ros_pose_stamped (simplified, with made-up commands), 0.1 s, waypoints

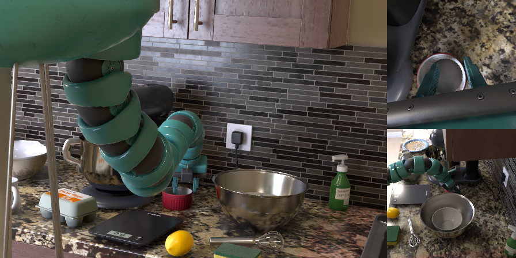R 835 -240 49, 52 9 -85, 18 -98 0, 46. Camera -913 -489 570, 97 13 -19, 14 -99 5
pose: {position: {x: 0.8353, y: -0.2402, z: 0.0490}, orientation: {x: -0.958, y: -0.084, z: -0.271, w: 0.025}}
gripper: {position: 0.0456}

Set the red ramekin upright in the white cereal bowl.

pose: {position: {x: 0.8357, y: -0.2401, z: 0.0483}, orientation: {x: -0.957, y: -0.086, z: -0.276, w: 0.025}}
gripper: {position: 0.0395}
